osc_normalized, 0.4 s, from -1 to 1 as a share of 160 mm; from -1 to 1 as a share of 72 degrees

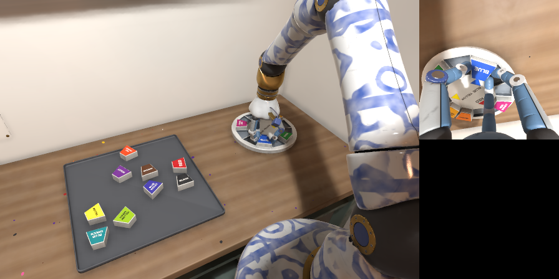R 542 -159 834, -2 2 -100, 70 71 0, 27, tips 0 -43 148, 11 6 149, -8 4 148. Base. Camera -7 309 1385, 69 -36 -63, -45 -89 3

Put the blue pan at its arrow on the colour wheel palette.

[0.000, 0.000, 0.000, 0.000, 0.000, 0.000, 0.39, 0.000, -0.160, 0.011, 0.032, 0.063, 0.009, -0.046, 0.052, 0.018, 0.000, 0.000, 0.000]
